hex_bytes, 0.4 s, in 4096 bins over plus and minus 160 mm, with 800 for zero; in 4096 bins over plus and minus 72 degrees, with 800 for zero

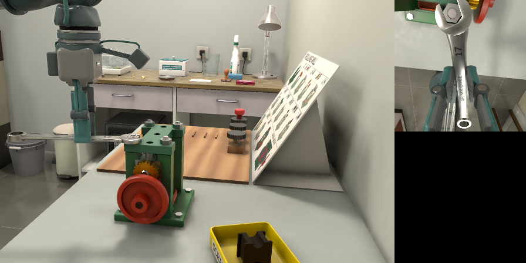R -178 173 579, 0 100 -1, 3 -1 -100, 18. Base. Camera 336, 1 28 96, 100 -3 0

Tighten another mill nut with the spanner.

81C6F08007FF8009B0FFF800800800
